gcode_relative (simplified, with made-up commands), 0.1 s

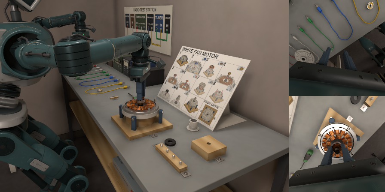R 413 -373 128, 0 0 -100, -69 -72 0, 28. L 352 328 201, -1 2 -100, -78 -63 -1, 40. Base. Camera 54 -1089 436, 43 83 -36, 89 -46 0

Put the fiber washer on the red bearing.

T1 G91 G1 X-0.2 Y-0.2 Z-1.2 A0.0 B0.0 C0.0 S25.2
